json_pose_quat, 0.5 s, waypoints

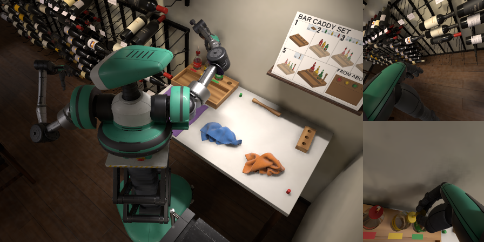R 676 -366 223, 1 2 -100, 55 -84 -1, 5, tips 15 34 124, 24 51 125, 6 57 125, -10 43 56, -22 42 51. L 384 456 203, 0 0 -100, -100 0 0, 96, tips 15 12 123, 21 -106 124, 4 -106 125, -13 -107 122, -28 -104 102. Base. Camera -704 -238 1169, 64 3 -77, 3 -100 -1
{"right": {"position": [0.676, -0.366, 0.223], "rotation": [0.007, -0.958, -0.285, -0.007], "gripper": 0.005, "thumb": [0.015, 0.034, 0.124], "index": [0.024, 0.051, 0.125], "middle": [0.006, 0.057, 0.125], "ring": [-0.010, 0.043, 0.056], "little": [-0.022, 0.042, 0.051]}, "left": {"position": [0.384, 0.456, 0.203], "rotation": [0.001, 0.707, -0.707, 0.000], "gripper": 0.096, "thumb": [0.015, 0.012, 0.123], "index": [0.021, -0.106, 0.124], "middle": [0.004, -0.106, 0.125], "ring": [-0.013, -0.107, 0.122], "little": [-0.028, -0.104, 0.102]}, "base": [0.000, 0.000, 0.000]}

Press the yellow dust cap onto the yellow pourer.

{"right": {"position": [0.676, -0.366, 0.217], "gripper": 0.000, "thumb": [0.014, 0.046, 0.120], "index": [0.023, 0.051, 0.124], "middle": [0.006, 0.046, 0.119], "ring": [-0.011, 0.042, 0.056], "little": [-0.021, 0.041, 0.051]}}
